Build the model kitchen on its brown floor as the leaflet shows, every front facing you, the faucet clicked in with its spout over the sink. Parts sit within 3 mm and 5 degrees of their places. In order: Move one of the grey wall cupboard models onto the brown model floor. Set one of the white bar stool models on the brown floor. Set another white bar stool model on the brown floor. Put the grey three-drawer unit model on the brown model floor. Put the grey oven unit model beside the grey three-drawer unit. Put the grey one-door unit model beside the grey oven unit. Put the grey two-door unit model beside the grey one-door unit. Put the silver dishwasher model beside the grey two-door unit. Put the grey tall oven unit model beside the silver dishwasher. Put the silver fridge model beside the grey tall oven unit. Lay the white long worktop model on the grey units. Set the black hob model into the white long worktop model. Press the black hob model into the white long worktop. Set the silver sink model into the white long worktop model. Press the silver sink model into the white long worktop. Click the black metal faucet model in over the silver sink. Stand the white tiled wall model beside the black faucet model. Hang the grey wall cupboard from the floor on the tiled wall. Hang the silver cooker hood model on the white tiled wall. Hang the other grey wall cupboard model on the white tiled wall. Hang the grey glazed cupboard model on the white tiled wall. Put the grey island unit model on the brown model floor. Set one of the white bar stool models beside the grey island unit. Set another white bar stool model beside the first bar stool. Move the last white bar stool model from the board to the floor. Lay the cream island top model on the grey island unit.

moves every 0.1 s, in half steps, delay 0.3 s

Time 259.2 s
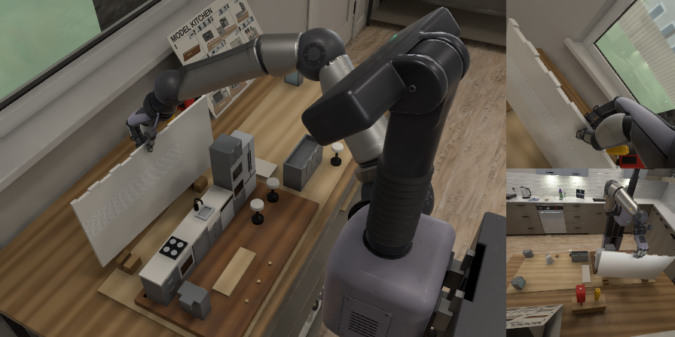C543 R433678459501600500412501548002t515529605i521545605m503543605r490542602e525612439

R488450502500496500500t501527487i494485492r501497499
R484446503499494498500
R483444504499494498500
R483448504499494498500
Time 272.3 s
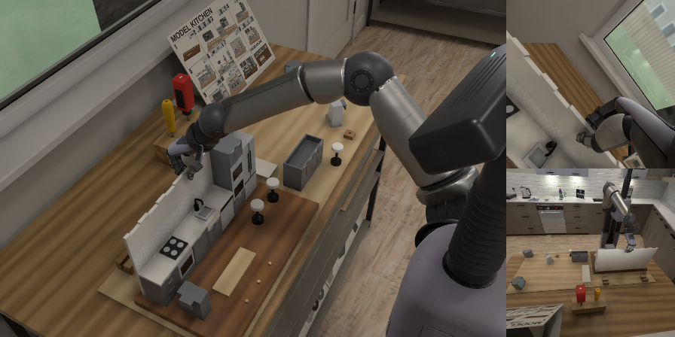C543 R455690447501600500412501548008t511526605i516546605m502546605r489546603e543617426

Ri501503500r501503500
Rt500502500
hold
Rt500501500r500499500
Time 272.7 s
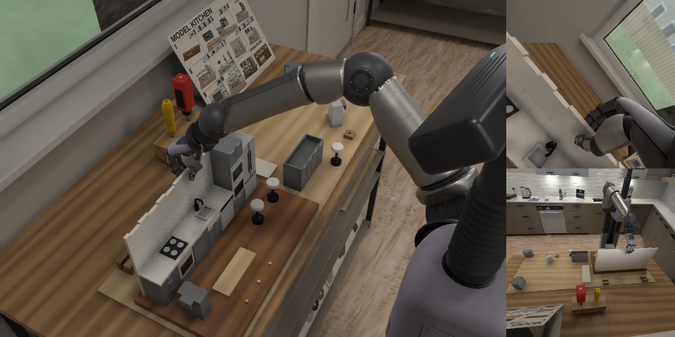C543 R454690447501600500412501548019t512522605i517554605m503554605r489555602e543617426

hold
hold
hold
hold
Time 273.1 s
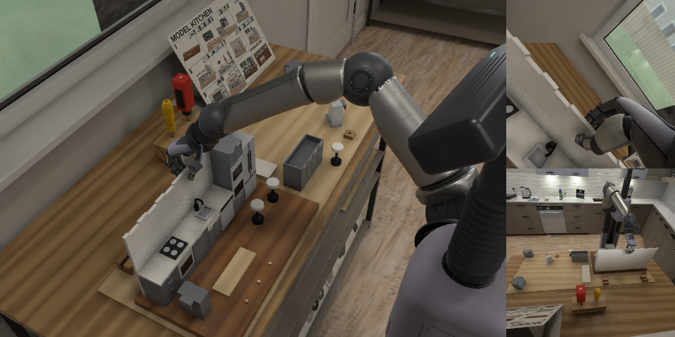C543 R454690447501600500412501548018t512524605i517555605m503555605r490555603e543617426

hold
R500500497
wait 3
R500478497
R500458497
R500442497
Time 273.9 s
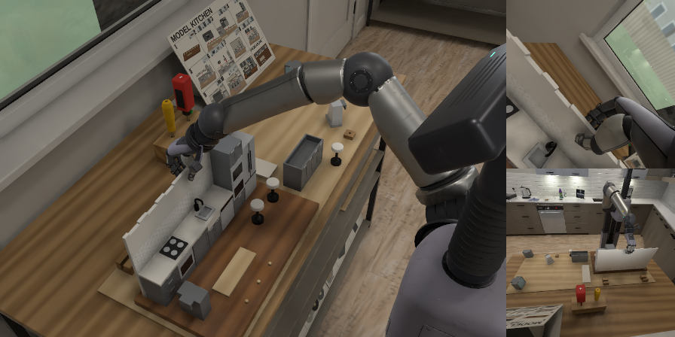C543 R454690447501600500412501548018t512524605i517555605m503555605r490555603e543617426

R503444497
R500460497
hold
hold
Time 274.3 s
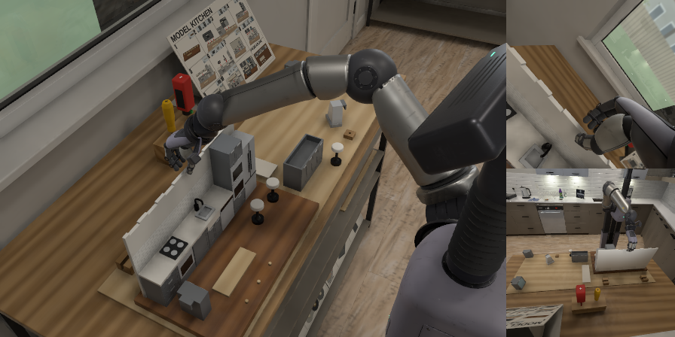C543 R454684447501600500412501548018t512524605i517555605m503555605r490555603e545615426

R500498497
hold
hold
Rt500496501i500505502m500502501r500499499
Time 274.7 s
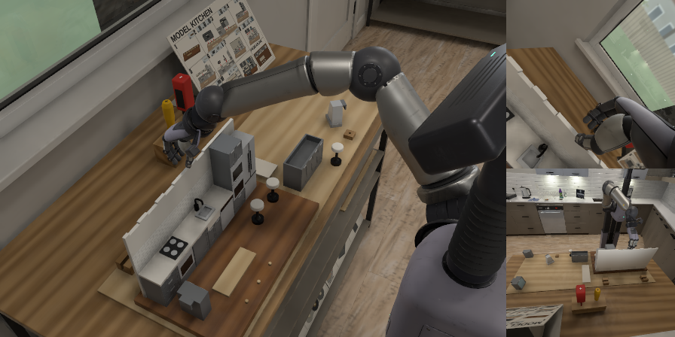C543 R454680447501600500412501548018t512524605i517555605m503555605r490555603e546614426

Rt500486502i501514503m500511502r501490493
Rt500474501i502526501m501523502r502479477
Rt501471498i502526498m502528500r502481465
Rt501478496i502520496m502524498r501490465
Rr500499478
Rr500500490
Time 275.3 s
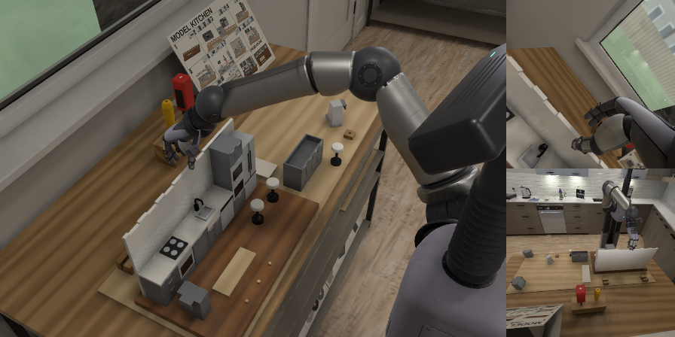C543 R454680447501600500412501548043t512511607i518569608m503565607r490544594e546614426

Rr500500495
hold
R501498492500496500500t500511502i500491502m500493500r500500498
R501496483500488500500m500489500r500500499
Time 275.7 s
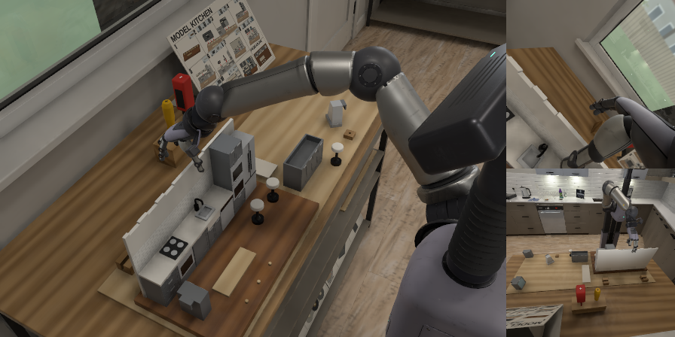C543 R454680447501600500412501548081t513490603i520589604m505589606r491534558e546614426

R503494466500474500500i500492501m500489500
R503490448500460500500t499506500i500496500m500495500e522510529
R503490432500446500500i500497500m500496500
R504494421498438501500t500501500i500499500m500500499
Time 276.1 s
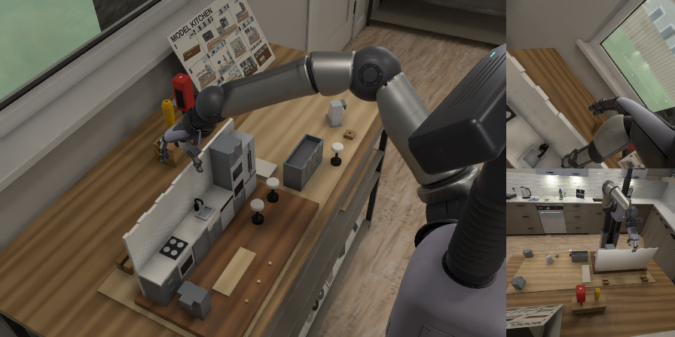C543 R454680446501600500411501546073t513497604i520582606m505583605r491534556e546614426

R504496415498432501500t500505500i500498500m500496500r500500499
R504496412498432501500t500501500i500499500m500499500
R504498412500430500500t500504500m500498500
R503502414500430500500t500498500i500499500m500501500
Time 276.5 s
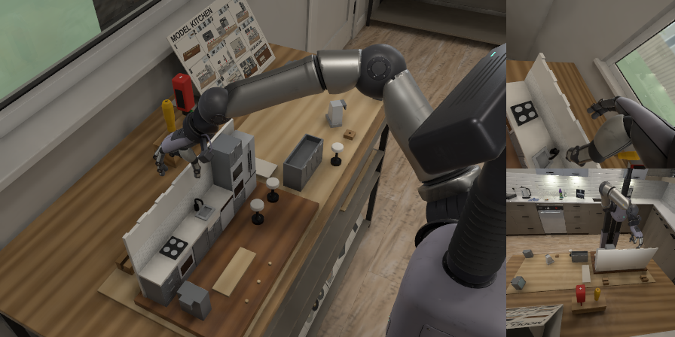C543 R455679436501600500402501519062t512502605i520578606m505577605r491534556e550617431

R503522414498430501500r500500501
R501556412498430501500
R503590411498430501500
R503610411500430500500
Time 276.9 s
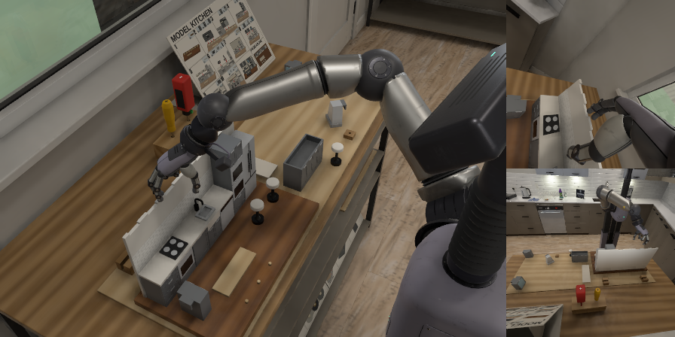C543 R455679421501600500403501477058t513505605i520577606m505575605r491534555e550622436

R504614415500432500500e446590498
R504606421500438500500e447588490
R503590432498446501500
R503568448498460501500
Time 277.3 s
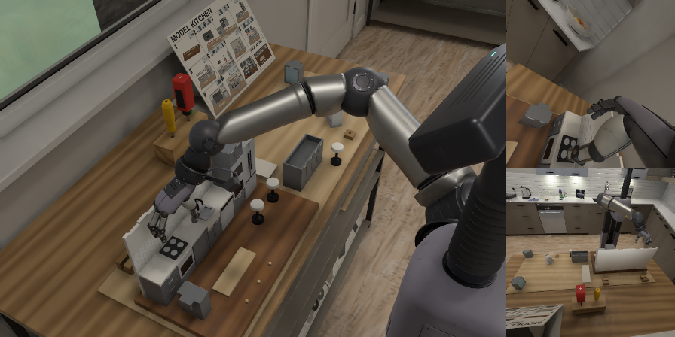C543 R456692407500600500421500439060t512503605i520576606m505576605r491534556e543633438

R503546463500472500500
R503522479500486500500
R502508490
hold
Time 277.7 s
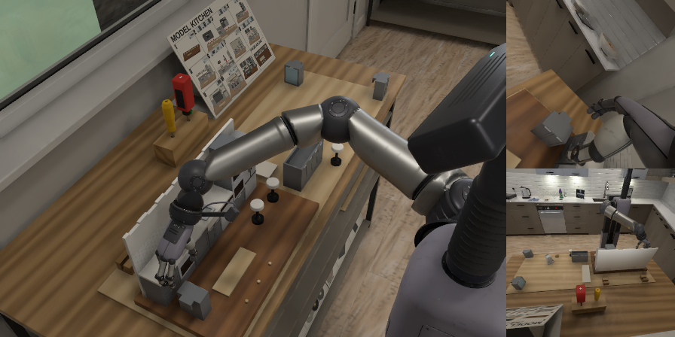C543 R456709395500600500446500416060t512503605i520576606m505576605r491534556e535647436

hold
hold
hold
hold
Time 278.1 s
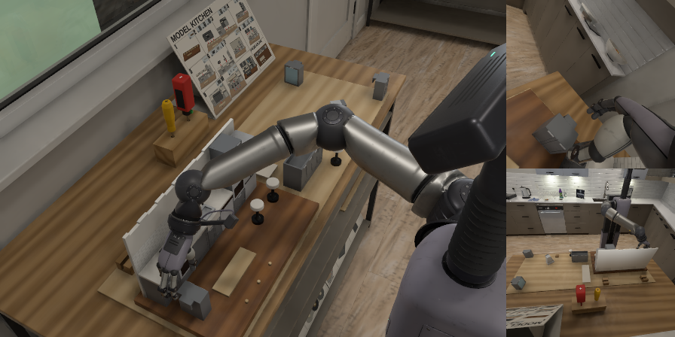C543 R456712392500600500451500413060t512503605i520576606m505576605r491534556e534649435

R509506495
R516516491
R519524489501500502500
R516528491
R510532494
R506534495
R502536496
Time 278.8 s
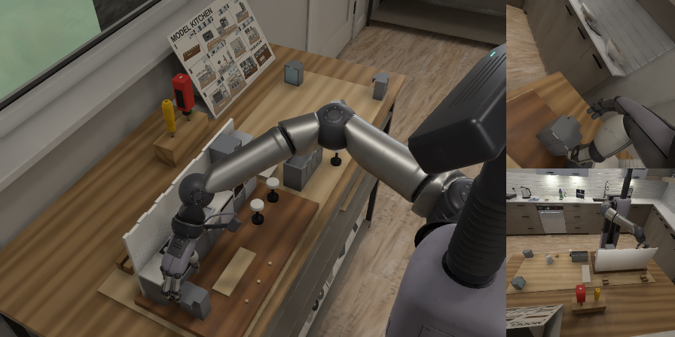C543 R458715391500600500451500413060t512503605i520576606m505576605r491534556e535650436

R500532497
R502522499
hold
hold
